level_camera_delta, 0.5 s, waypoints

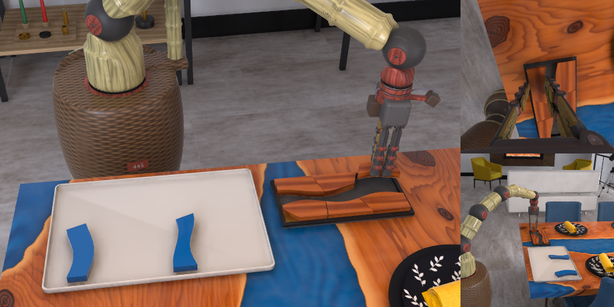R 334 824 1031, -1 100 0, 3 0 -100, 35. Base. Camera 1678, 0 62 79, 100 -1 0

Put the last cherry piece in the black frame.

R503504500500502499488 B500500500
